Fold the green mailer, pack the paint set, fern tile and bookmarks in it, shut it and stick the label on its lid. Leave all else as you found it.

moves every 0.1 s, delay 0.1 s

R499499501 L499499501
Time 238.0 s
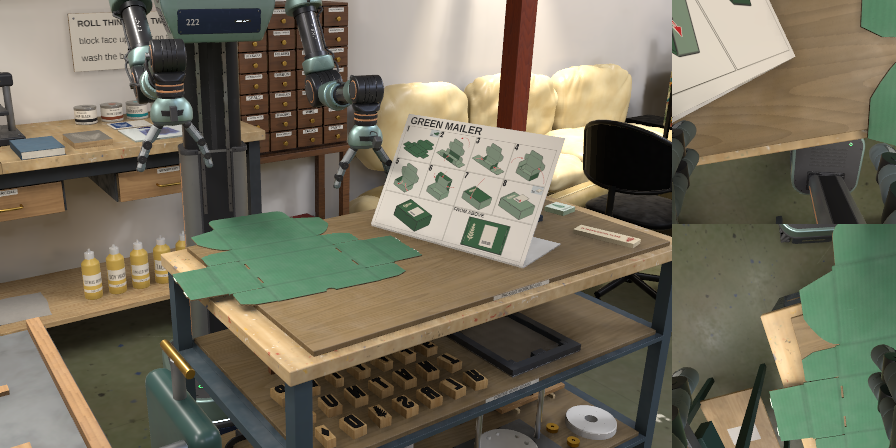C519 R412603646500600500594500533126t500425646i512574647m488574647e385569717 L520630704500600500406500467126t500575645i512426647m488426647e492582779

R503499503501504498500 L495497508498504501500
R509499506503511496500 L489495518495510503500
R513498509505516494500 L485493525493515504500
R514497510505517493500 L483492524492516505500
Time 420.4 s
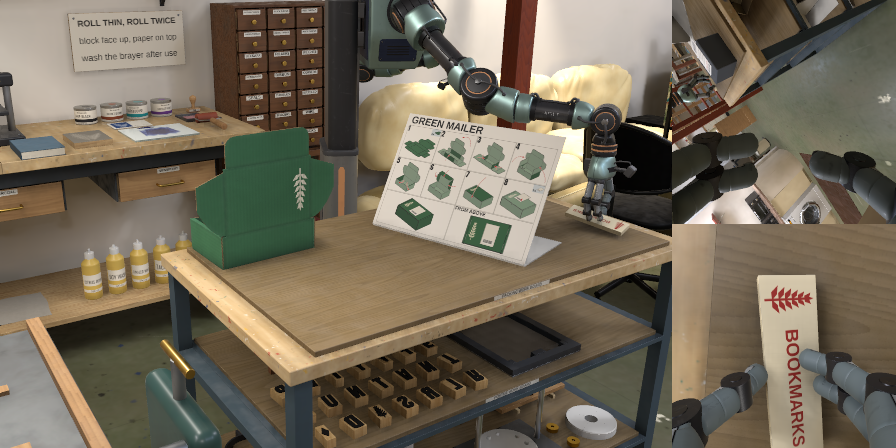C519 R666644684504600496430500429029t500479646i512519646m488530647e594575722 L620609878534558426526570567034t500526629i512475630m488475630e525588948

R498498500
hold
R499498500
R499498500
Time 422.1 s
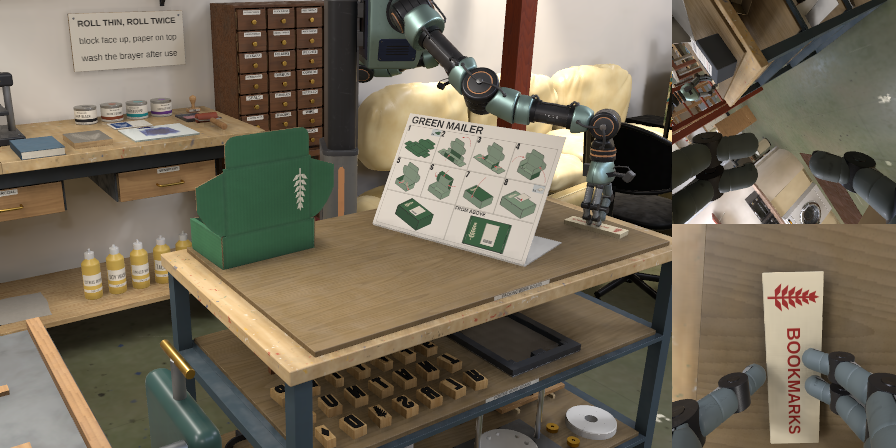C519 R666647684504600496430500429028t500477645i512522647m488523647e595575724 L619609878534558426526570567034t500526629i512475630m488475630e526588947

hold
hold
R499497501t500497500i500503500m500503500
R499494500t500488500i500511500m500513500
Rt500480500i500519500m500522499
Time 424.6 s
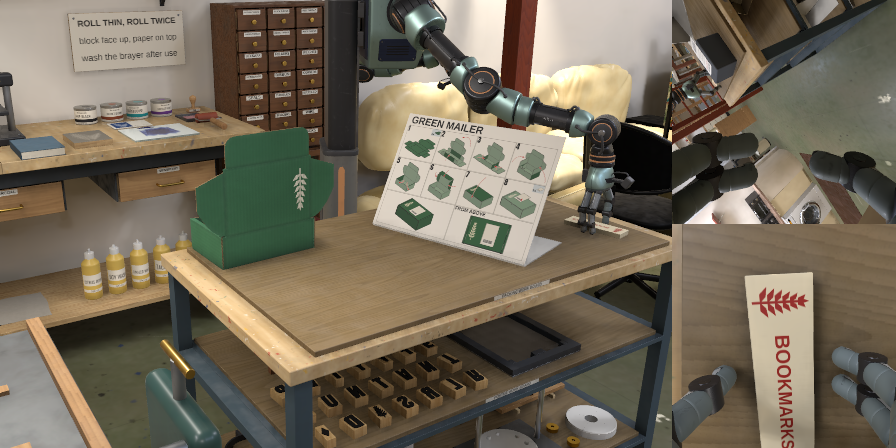C519 R665650682503600496428499431073t500455646i512544647m488545646e596575724 L619609878534558426526570567034t500526629i512475630m488475630e525588947

Rt500512500i500488500m500488500
Rt500512500i500488500m500488501
Rt500512500i500488500m500488501
Rt500511500i500489500m500488500
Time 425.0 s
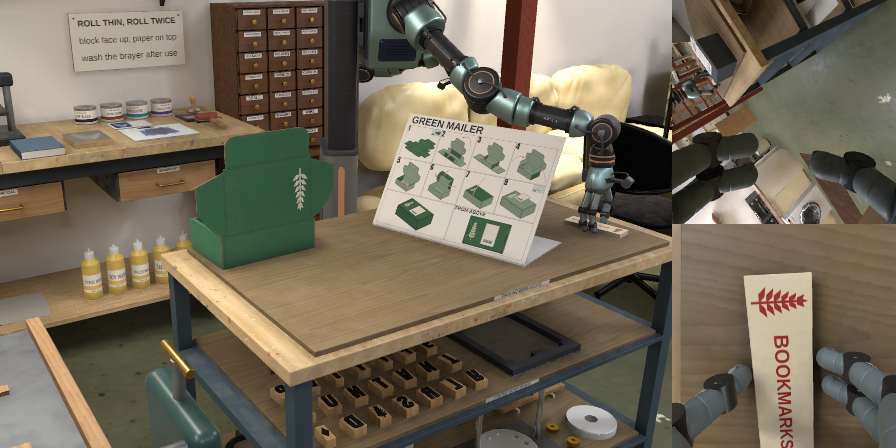C519 R665650682503600496428499431048t500468646i512531647m488536647e596575724 L619609878534558426526570567034t500526629i512475630m488475630e526588947

Rt500501500i500499500m500488500
Rt500504499i500496499m500501500
Rt500509497i500492497m500500499
Rt500514496i500489497m500497499
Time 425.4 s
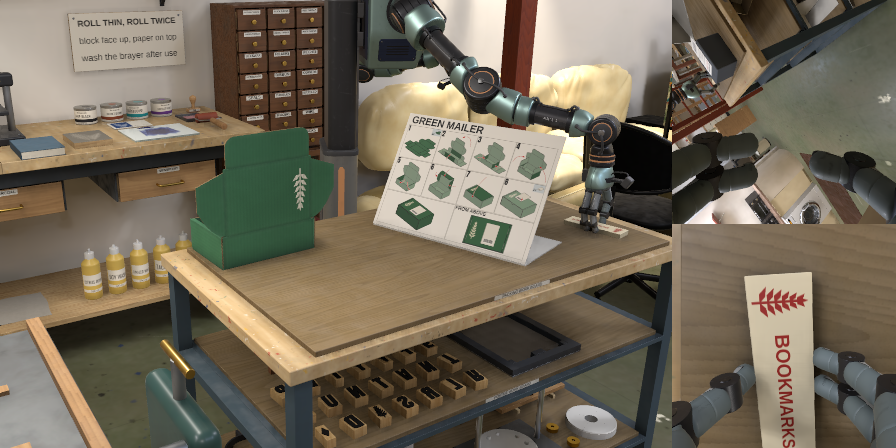C519 R665650682503600496428500431042t500471646i512529647m488530647e596575724 L619609878534558426526570567034t500526629i512475630m488475630e526588947

R499501501t500514496i500488497m500494499
R499494501i500487497
R499484500m500493499
R499465499m500494499
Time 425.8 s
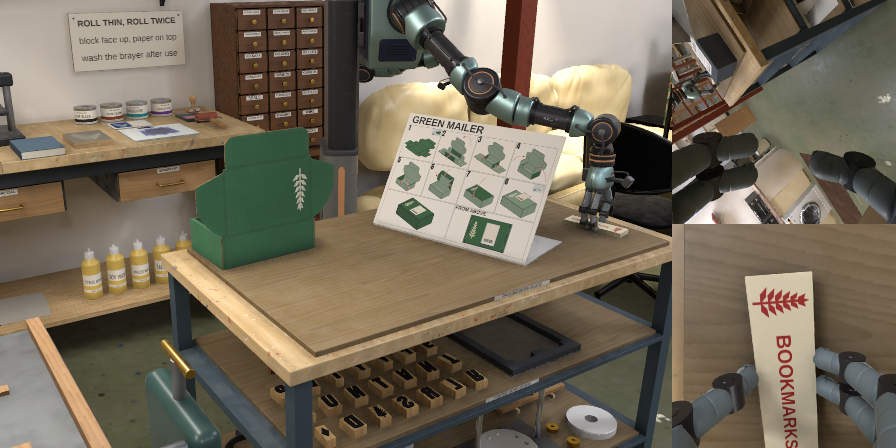C519 R665649682504600496428500430040t500473645i512529647m488530646e596575724 L620609878534558426526570567034t500526629i512475630m488475630e526588947

R498449500
R498441501
R498445501
R498465501
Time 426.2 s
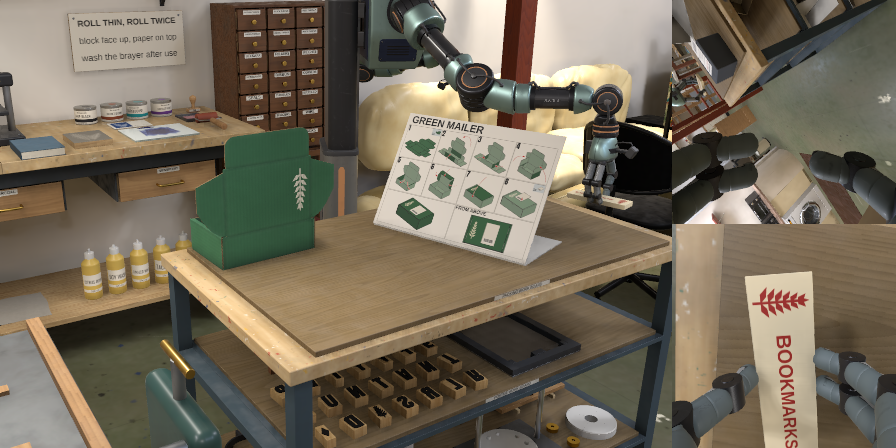C519 R665629682504600496428500431040t500473645i512529647m488530646e590572717 L619609878534558426526570567034t500526629i512475630m488475630e525588948

R499486501
hold
hold
hold
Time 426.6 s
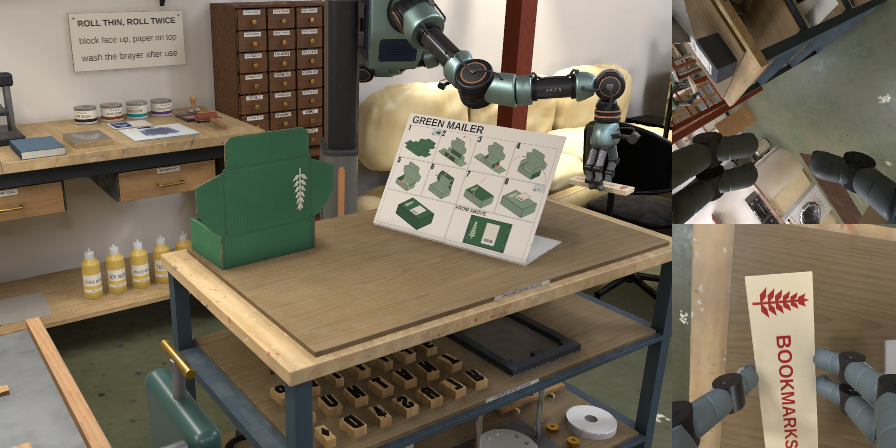C519 R665623682504600496428500431040t500473645i512529647m488530646e589569715 L620609878534558426526570567034t500526629i512475630m488475630e526588947

hold
R499499501
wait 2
R499499501
hold
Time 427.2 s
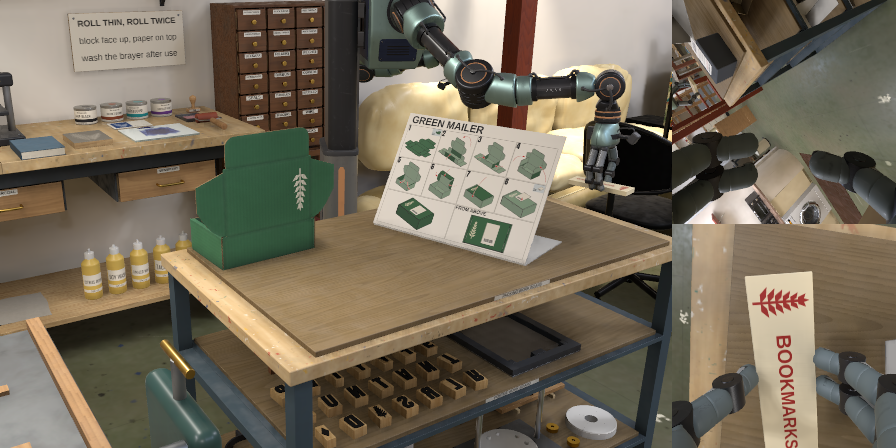C519 R665623682504600496428500431040t500473645i512529647m488530646e589569715 L620609878534558426526570567034t500526629i512475630m488475630e526588948

hold
R504479496497501497500
R510460490494502494500
R512450488493502493500
R510450489493502493500
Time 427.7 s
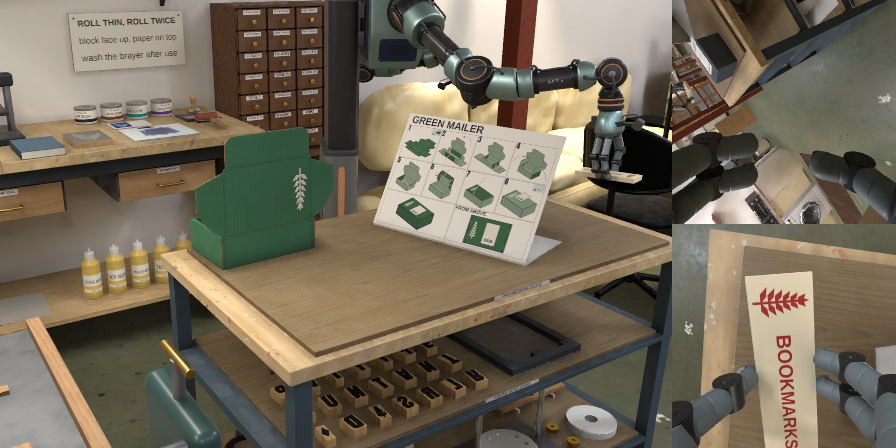C519 R668614679509599491427500432040t500473645i512529647m488530646e589567714 L620609878534558426526570567034t500526629i512475630m488475630e526588947

R509449490493502493500
R507449490493502493500
R505450492493502493500
R504448491493502492500
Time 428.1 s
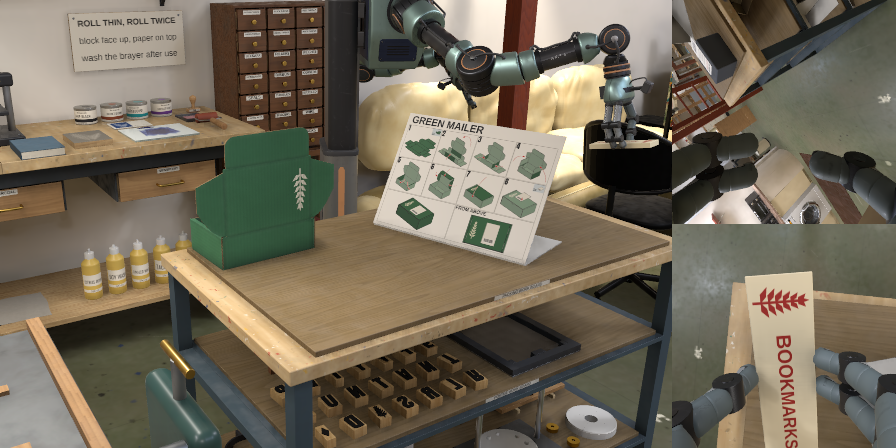C519 R672593674518596481425501434040t500473645i512529647m488530646e589561711 L620609878534558426526570567034t500526629i512475630m488475630e526588947

R502448492493503492500
R499449493493503492500
R497448495492503492500
R496451496493503493500
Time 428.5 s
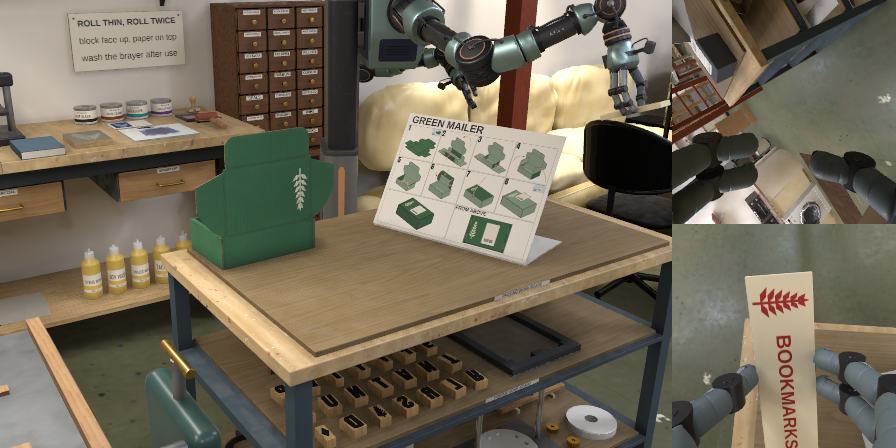C519 R674572671528591470423503437040t500473645i512529647m488530646e588554707 L620609878534558426526570567034t500526629i512475630m488475630e526588947

R497468498496502495500
hold
hold
hold
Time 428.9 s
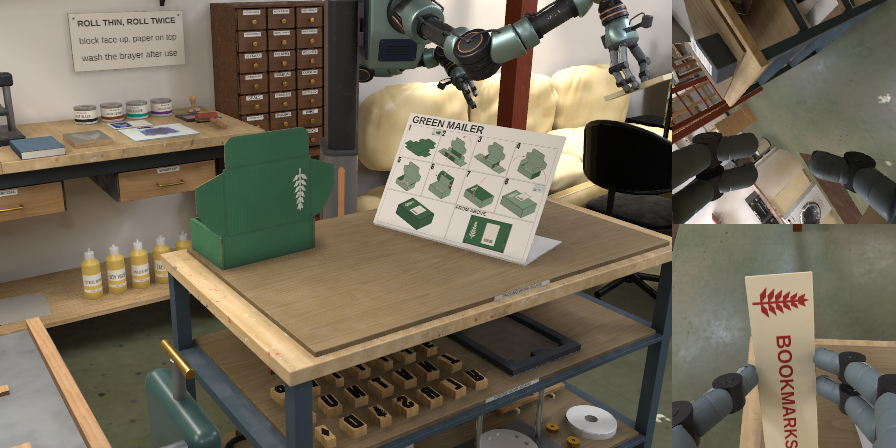C519 R673561670533588465421505438040t500473645i512529647m488530646e587550706 L620609878534558426526570567034t500526629i512475630m488475630e526588947

hold
hold
B499499495
R498498501 B497498488
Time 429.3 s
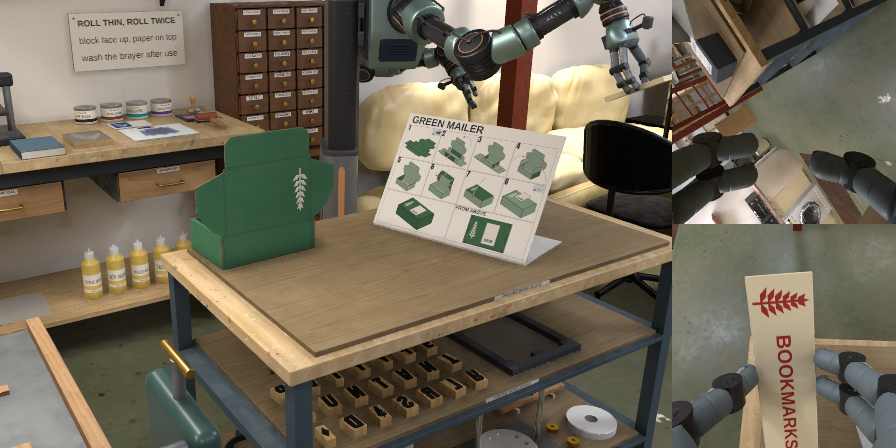C519 R673562669532588465421504438040t500473645i512529647m488530646e587550706 L620609878534558426526570567034t500526629i512475630m488475630e526588947

B494497478
B492497469
B490496459
B488494452
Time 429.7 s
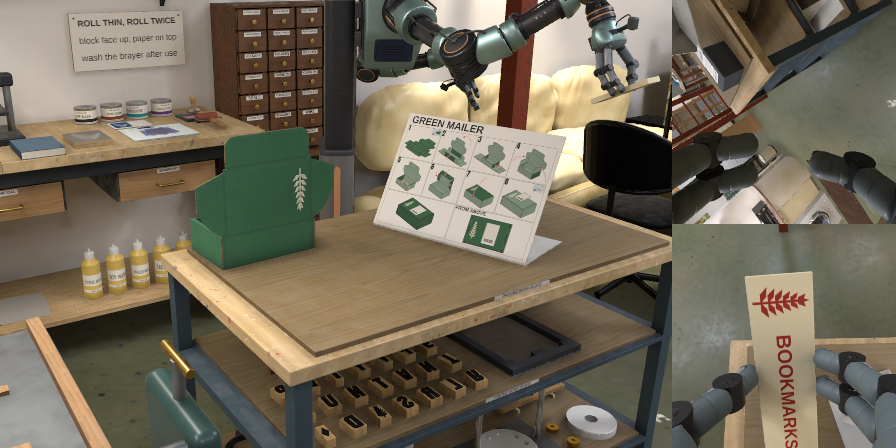C519 R659561659530588463417504444040t500473645i512529647m488530646e578550701 L620609870529558424531570565034t500526629i512475630m488475630e530588947

B486493445
B484493439
B483493431
B482492427
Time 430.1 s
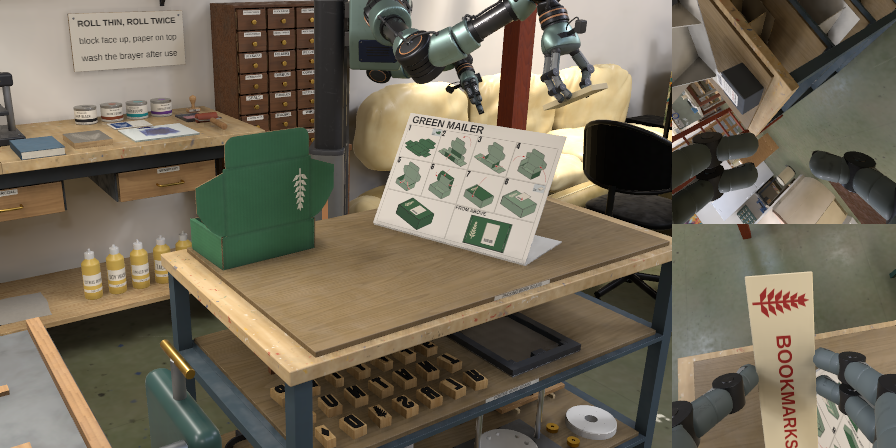C519 R622562636523588459409504459040t500473645i512529647m488530646e551550693 L619609852516558420541570559034t500526629i512475630m488475630e542588942

B480491421
B479491418
B478491415
B479491417
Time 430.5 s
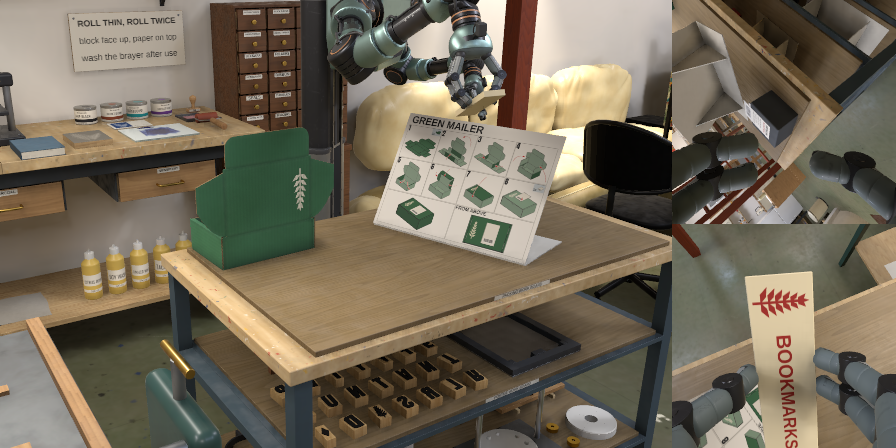C519 R566562617513588454402505481040t500473645i512529647m488530646e511550688 L613609827497558419554570548034t500526629i512475630m488475630e558588933

B478491414
B479491417
B479491418
B480491419
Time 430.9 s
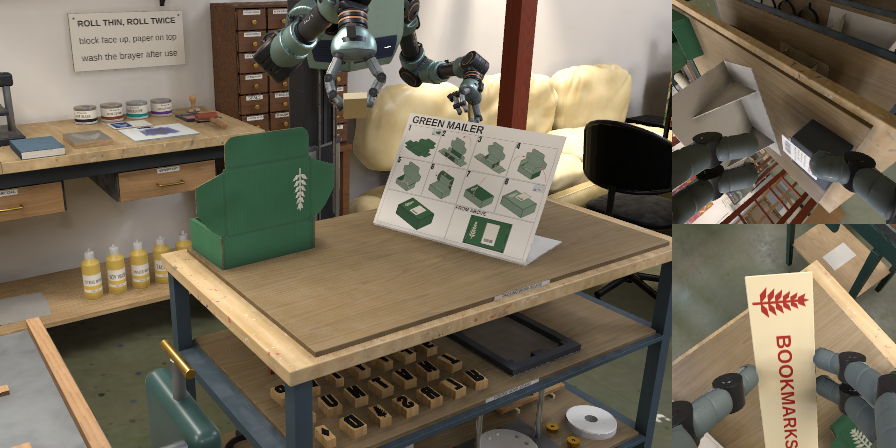C519 R503562611502588453400505505040t500473645i512529647m488530646e467550693 L600609803477558422564570533034t500526629i512475630m488475630e573588919

B481492424
B482492429
R500498503500500501500 B483492434
R501498503 B485493440
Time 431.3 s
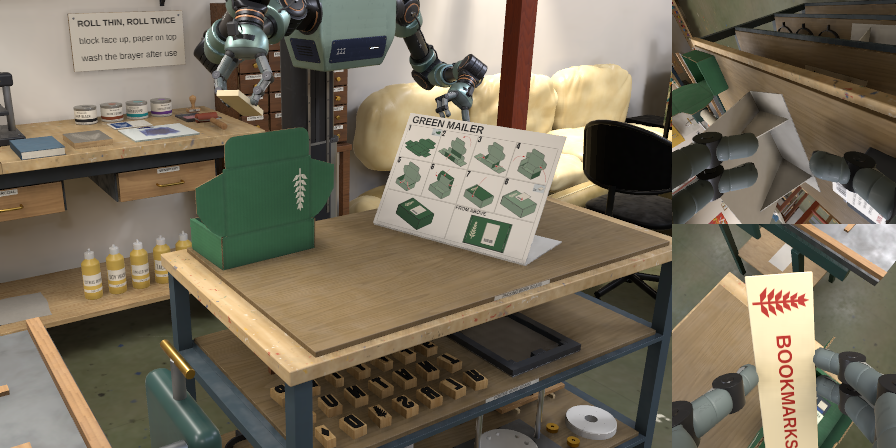C519 R448562618491588453404505526040t500473645i512529647m488530646e430550707 L584609785461558429569570519034t500526629i512475630m488475630e583588904

B487494448
B489495456
B491496465
B493497473
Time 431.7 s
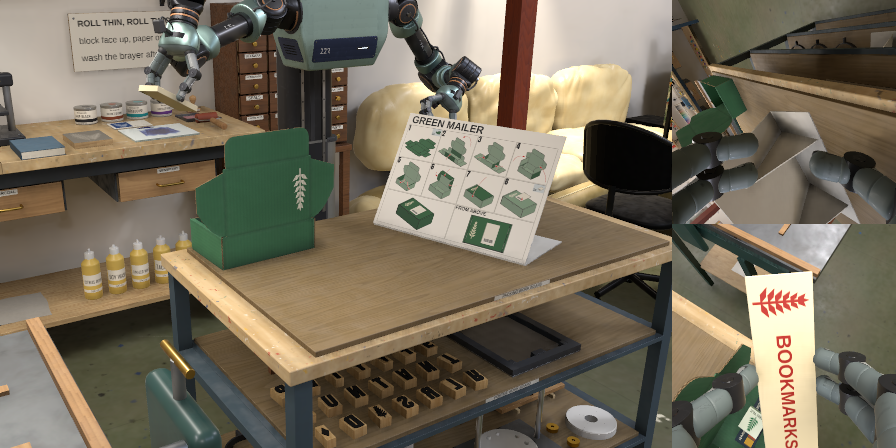C519 R412562630484588455408504540040t500473645i512529647m488530646e406550721 L571609775451558435571570509034t500526629i512475630m488475630e588588892

B496498483
B498499492
hold
hold
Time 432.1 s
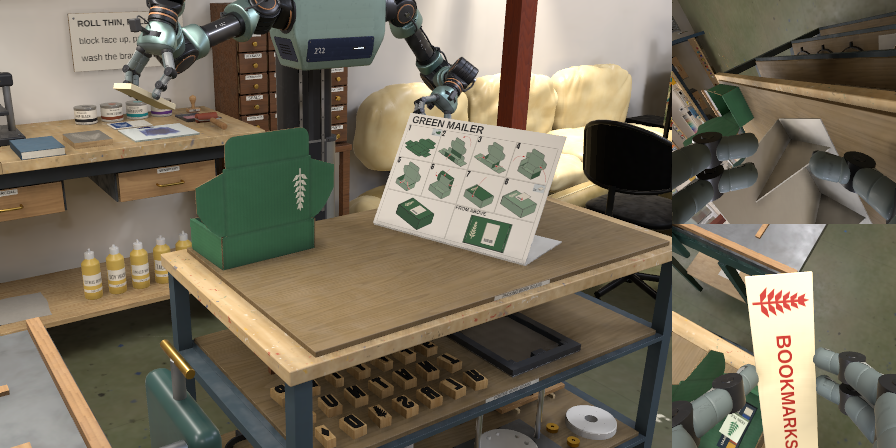C519 R402562634482588456410504544040t500473645i512529647m488530646e398550727 L567609773448558437572570505034t500526629i512475630m488475630e589588887

hold
hold
hold
hold
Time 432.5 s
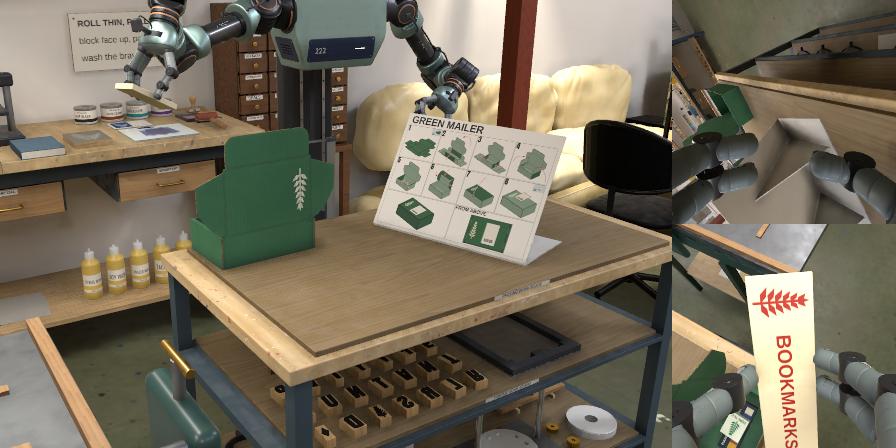C519 R403562634482588456410504544040t500473645i512529647m488530646e398550727 L567609773448558437572570506034t500526629i512475630m488475630e589588888

hold
hold
R515515505503504498500
R528532509506508496500
R535541510507509495500
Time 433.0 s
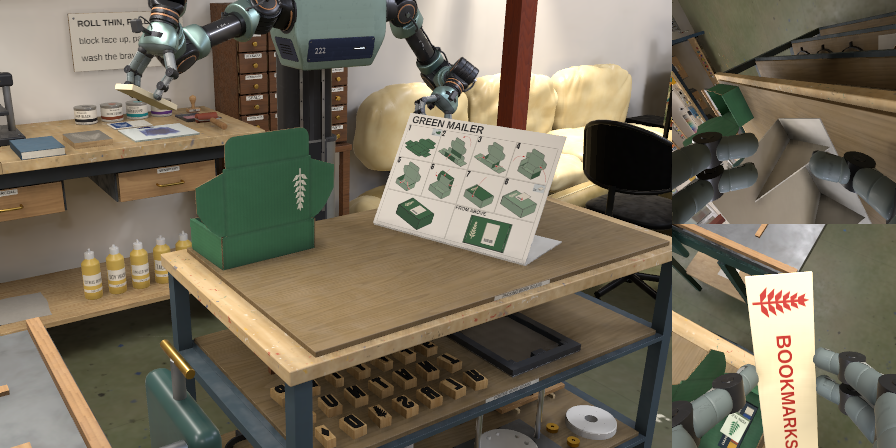C519 R404564635482589458411504546040t500473645i512529647m488530646e399552727 L567609773448558437572570506034t500526629i512475630m488475630e589588888

R535540509507509495500
R535540510507509495500
R535540510507510495500
R535541511507510495500
